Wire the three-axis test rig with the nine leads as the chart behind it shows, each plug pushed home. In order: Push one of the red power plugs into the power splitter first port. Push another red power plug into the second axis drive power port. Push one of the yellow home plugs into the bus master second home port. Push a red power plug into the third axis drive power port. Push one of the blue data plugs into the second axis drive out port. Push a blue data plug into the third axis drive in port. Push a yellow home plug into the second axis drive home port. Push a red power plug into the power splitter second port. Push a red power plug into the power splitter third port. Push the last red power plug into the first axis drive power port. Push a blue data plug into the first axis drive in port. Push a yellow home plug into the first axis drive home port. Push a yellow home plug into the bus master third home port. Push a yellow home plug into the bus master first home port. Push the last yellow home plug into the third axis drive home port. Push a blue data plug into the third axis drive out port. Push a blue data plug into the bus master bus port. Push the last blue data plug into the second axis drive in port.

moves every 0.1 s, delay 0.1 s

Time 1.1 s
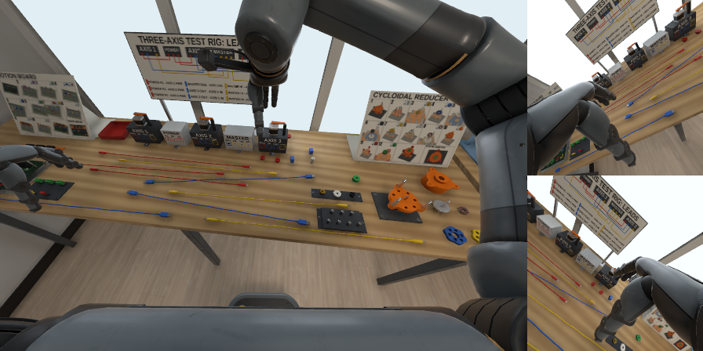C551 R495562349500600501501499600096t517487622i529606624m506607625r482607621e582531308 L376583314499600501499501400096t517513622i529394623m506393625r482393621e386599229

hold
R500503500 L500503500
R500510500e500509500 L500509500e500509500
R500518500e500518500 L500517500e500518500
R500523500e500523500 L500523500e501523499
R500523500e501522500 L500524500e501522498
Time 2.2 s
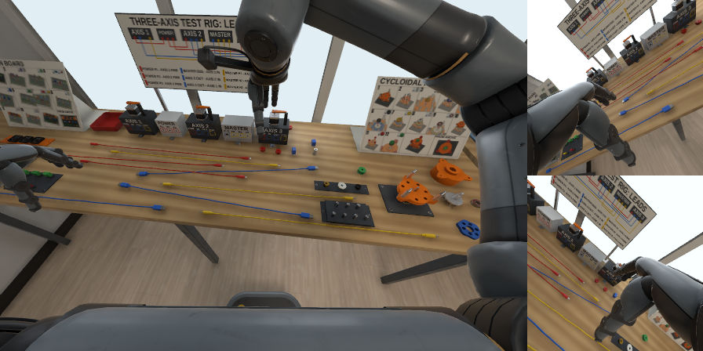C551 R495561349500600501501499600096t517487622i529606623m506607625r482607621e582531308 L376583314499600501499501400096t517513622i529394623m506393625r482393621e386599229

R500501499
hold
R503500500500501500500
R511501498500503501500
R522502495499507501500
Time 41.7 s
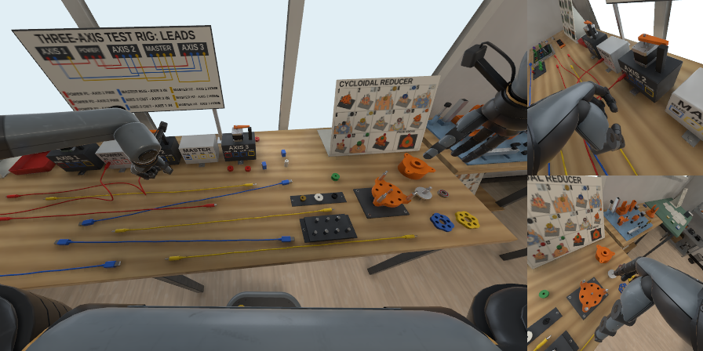C551 R598569326475597500589523540096t517487622i529606623m506607625r482607621e616519231 L415621353522595521595484473011t517473607i526435609m506456575r487460567e379532277

L562504499502526502500
L563505500502526502500
L563505501502526502500e520502530
L562504500502526502500
L562504499502527503500
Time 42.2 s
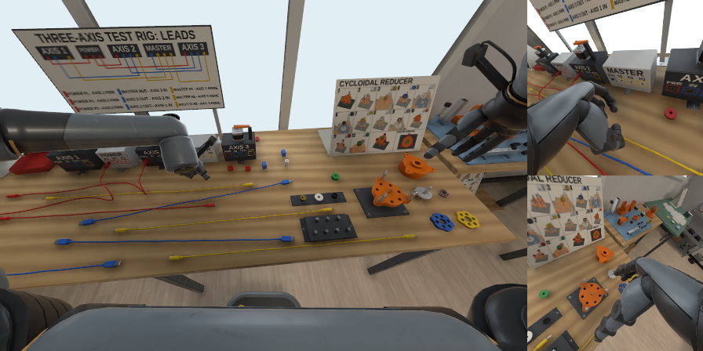C551 R598569326475597500589523540096t517487622i529606623m506607625r482607621e616519231 L449624353526596512572490431011t517473607i526435609m506456575r487460567e389533292

L558503499502525502500
L548502500502520501500
L535502501501514501500
L522501501501509501500
L512501500500506500500
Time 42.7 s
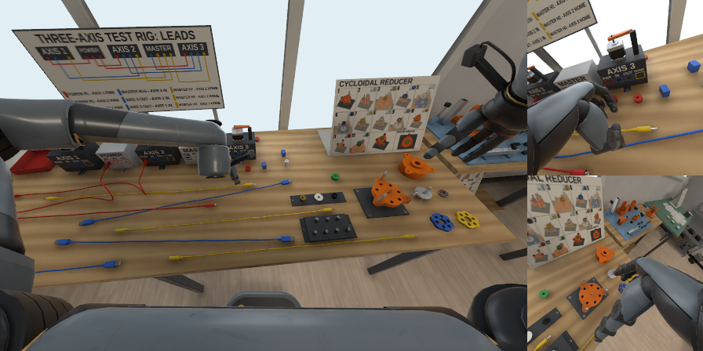C551 R598570326475597500589523540096t517487622i529606623m506607625r482607621e616519231 L474625352525597505542494410011t517473607i526435609m506456575r487460567e399536302

hold
L501500499
hold
hold
hold
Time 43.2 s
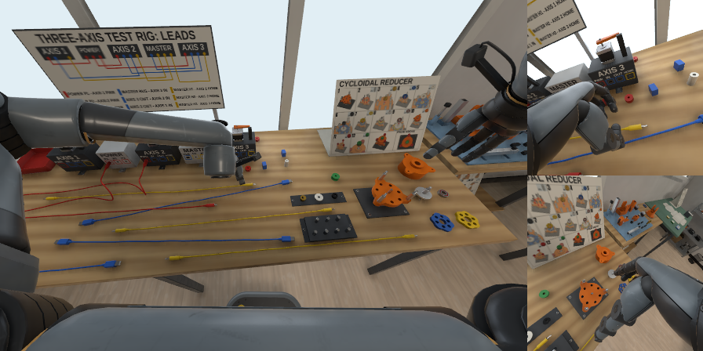C551 R598570326475597500589523540096t517487622i529606623m506607625r482607621e616519231 L477625352525597504539494408011t517473607i526435609m506456575r487460567e400536303

L503507501i500501499
L506515501t501495499i500505498m500500499r500500499e509507508
L509521501t500498500i500503500m500500501r500500501e514510511
L510524502t501495499i500504499m500500499r500500499
L509526501t501490496i499509496m500500497r500500498
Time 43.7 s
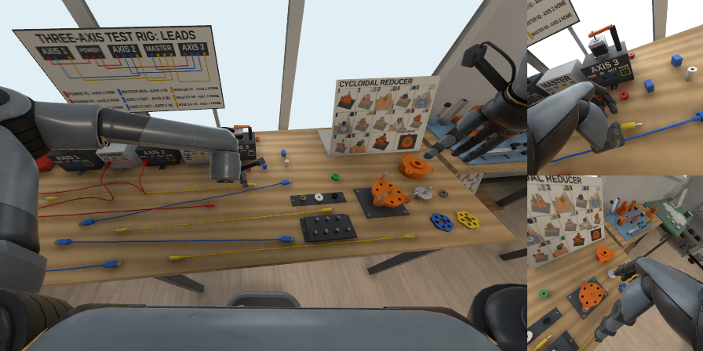C551 R598569326475597500589523540096t517487622i529606623m506607625r482607621e616519231 L480633353525597504539494408007t518470607i525438609m506456575r487460567e404540307

L506525500501500500500t500501500i500501500m500500501r500499500
L503518500t500497499i500504499m500500499r500500499
L501509500t499505503i501494503m500500502r500500502
hold
hold
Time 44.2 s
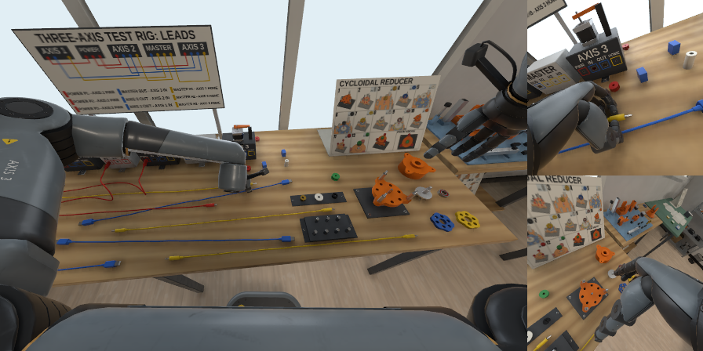C551 R598569326475597500589523540096t517487622i529606623m506607625r482607621e616519231 L482641353525597505539494408003t518467607i525440608m506456574r487460566e408545309

Lt499504501i500497501
Lt499504501i500497501
hold
R500500500
Lt500499501i500501501
L498501500t500496501i500504501
L497501500
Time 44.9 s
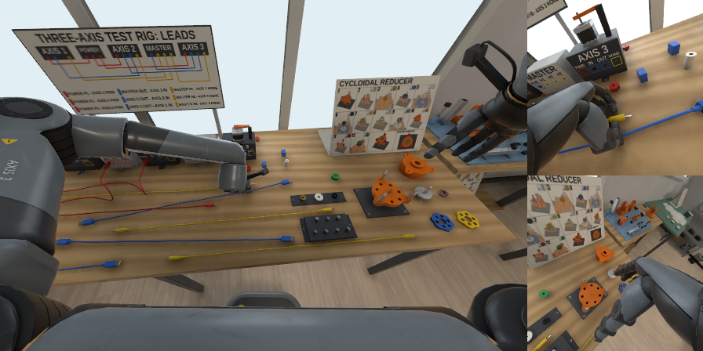C551 R598569326475597500589523540096t517487622i529606623m506607625r482607621e616519231 L482641353525597505539495408006t517470607i525438609m506456575r487460567e407545309

Lt500496500i500505500
Lt500497500i500505500
Li500505500
Lt500501499i500501499
Lt500498498i500503497m500500498r500500498
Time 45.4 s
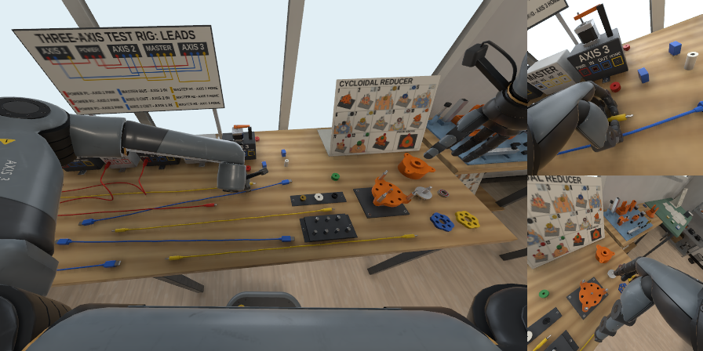C551 R598569326475597500589523540096t517487622i529606623m506607625r482607621e616519231 L481641353525597505539495408000t518466608i525444610m506456575r487460567e407545309

Lt501495497i500505496m500500497r500500497
Li500506497
L500499499t501492497i500507496m500500497r500500497
L500495500t501495498i500504498m500500497r500500497
L500489500t501497499i500503499m500500497
